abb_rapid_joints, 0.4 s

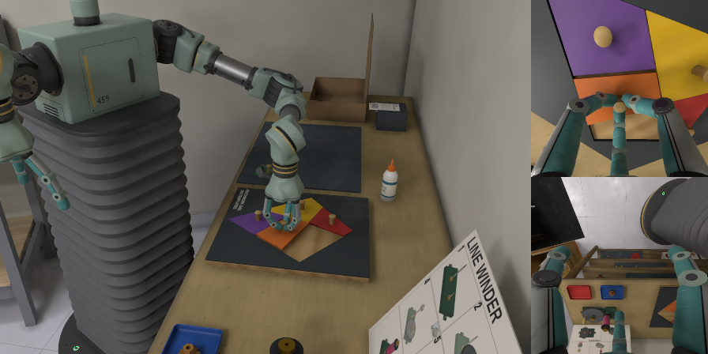R joints -13 126 11 122 -85 82 101, 355 -383 296, 0 0 -100, 0 100 0, 142, tips 0 -82 147, 71 41 147, -71 41 147. L joints 68 28 -79 86 -144 108 133, 534 141 39, 0 0 -100, -35 94 0, 7, tips 0 12 144, 10 -6 143, -9 -5 143. Torso joints 391. Base. Camera 1135 -649 722, -56 67 -48, 77 64 -1
T_ROB_R: MoveAbsJ [-12.9,125.6,11.3,122.1,-84.9,81.7,101.1], vmax, fine, tool0;
T_ROB_R: g_MoveTo 142.1;
T_ROB_R: Set_thumb [0.0,-81.8,146.7];
T_ROB_R: Set_index [70.7,40.8,146.7];
T_ROB_R: Set_middle [-70.7,40.8,146.7];
T_ROB_L: MoveAbsJ [67.9,27.7,-79.2,86.4,-143.9,107.6,132.9], vmax, fine, tool0;
T_ROB_L: g_MoveTo 6.6;
T_ROB_L: Set_thumb [0.0,12.2,144.4];
T_ROB_L: Set_index [9.6,-5.9,143.4];
T_ROB_L: Set_middle [-9.0,-5.3,143.3];
Set_torso [390.6];
Set_base [0.0,0.0,0.0];

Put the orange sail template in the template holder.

T_ROB_L: MoveAbsJ [67.4,27.9,-79.2,87.3,-144.3,107.7,134.0], vmax, fine, tool0;
T_ROB_L: g_MoveTo 31.1;
T_ROB_L: Set_thumb [0.0,-17.1,123.3];
T_ROB_L: Set_index [-21.4,16.1,113.4];
T_ROB_L: Set_middle [22.1,14.6,114.2];
Set_base [0.0,-0.1,0.0];
